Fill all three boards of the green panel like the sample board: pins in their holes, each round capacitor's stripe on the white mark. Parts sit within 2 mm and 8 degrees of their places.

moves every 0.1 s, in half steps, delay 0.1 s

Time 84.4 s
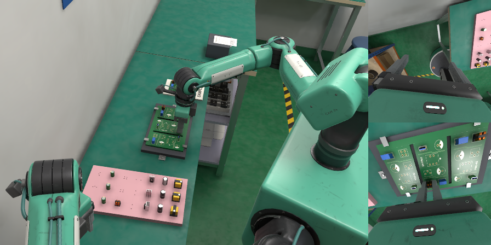C541 R522716496500600502515499599015e606649534 L459671347500600500550500587110e482637259

R502506500
R502504500
hold
hold
R502500500500500500510
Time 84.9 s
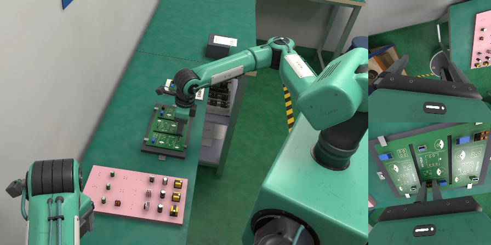C541 R522717496500600502515499599015e606650534 L460671347500600501550500587110e482637259

R502500500500500500507
hold
hold
R502490498
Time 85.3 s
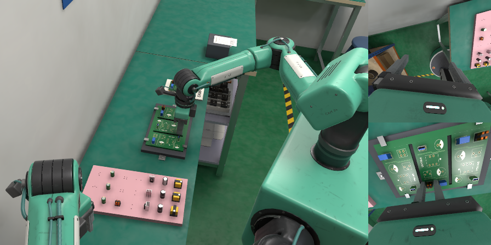C541 R522717496500600501515499599022e606650534 L459671347500600500550500587110e482637259

R502476498
R500462498
R498454494500502500500e494478500 Le498500504
R490462476500512500500e476478496
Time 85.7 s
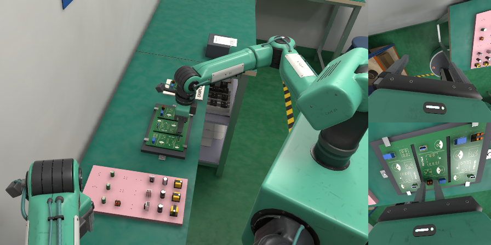C541 R522713496500600501515499599022e606648534 L459671347500600500550500587110e482637259

R473478450500526500500
R457492423500542500507
R444500401500552500500
R440500387498558500500
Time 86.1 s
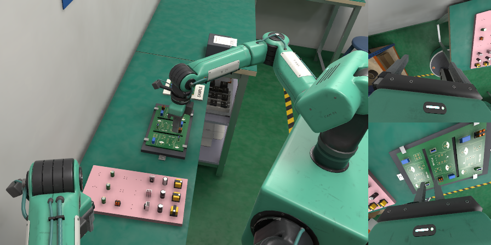C541 R516708486500600502533499594028e596646532 L460671348500600500550500587110e482637259

R438500383498562500500
R438498383500562500500e381498446
R438498385500562500500e385498438
R438498383500562502500e391500430 Le496504504
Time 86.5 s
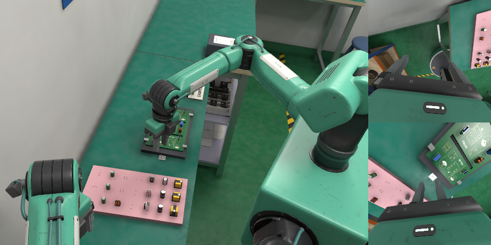C541 R503708461501600501570499571029e571646523 L459671347500600500550500587110e482637259

R438500383500562502500e397504424
R438498387500562502500e403504416
R438496385500562502500
R442500391500560500500
